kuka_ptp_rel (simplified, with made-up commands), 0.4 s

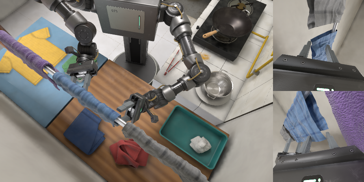R joints 139 5 -129 112 -48 -66 19, 658 -48 1184, 96 20 17, 24 -94 -24, 50. L joints 82 32 -90 87 49 -10 -36, 725 131 1191, 61 -43 67, -69 12 71, 50. Torso joints 578. Base. Camera 841 224 1751, -37 -9 -93, -22 98 -1

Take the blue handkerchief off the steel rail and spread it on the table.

R: PTP_REL {A1 -0.48, A2 0.40, A3 0.68, A4 -0.23, A5 -0.01, A6 -0.08, A7 -0.91}
L: PTP_REL {A1 0.05, A2 -0.05, A3 -0.01, A4 -0.26, A5 -0.01, A6 0.26, A7 0.03}
